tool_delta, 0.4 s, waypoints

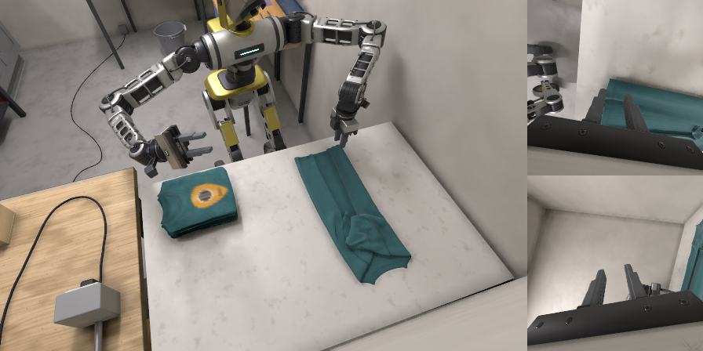R -172 555 481, 93 -34 -14, 27 88 -39, 32. L 259 802 691, 3 100 -10, 29 -10 -95, 31. Base. Camera 856, -2 83 56, 100 3 0

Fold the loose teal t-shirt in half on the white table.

R507553603514524574500 L500500500 B500500500
